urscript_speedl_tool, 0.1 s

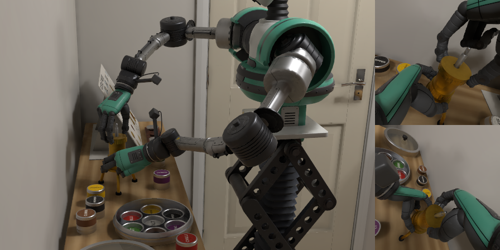R -204 471 1399, 0 100 0, -56 0 -83, 51, tips 15 13 124, 24 79 125, 7 79 125, -10 41 57, -21 40 52. L -200 559 1396, -38 58 72, 87 -4 49, 58, tips 15 -13 124, 24 -84 126, 6 -89 125, -10 -43 56, -22 -41 51. Base. Camera 633, 0 30 96, 100 -2 0

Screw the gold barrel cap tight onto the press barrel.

speedl(in_tool([0.000, 0.000, 0.000, -0.01, 0.02, 1.71]), a=5) # right
rq_move(158) # right
set_thumb([0.000, 0.000, 0.000]) # right
set_index([0.000, 0.000, 0.000]) # right
set_middle([0.000, 0.000, 0.000]) # right
set_ring([0.000, 0.000, 0.000]) # right
set_little([0.000, 0.000, 0.000]) # right
speedl(in_tool([0.000, 0.000, 0.000, 0.00, 0.00, 0.00]), a=5) # left
rq_move(139) # left
set_thumb([0.000, 0.000, 0.000]) # left
set_index([0.000, 0.000, 0.000]) # left
set_middle([0.000, 0.000, 0.000]) # left
set_ring([0.000, 0.000, 0.000]) # left
set_little([0.000, 0.000, 0.000]) # left
set_base([0.000, 0.000, 0.00])
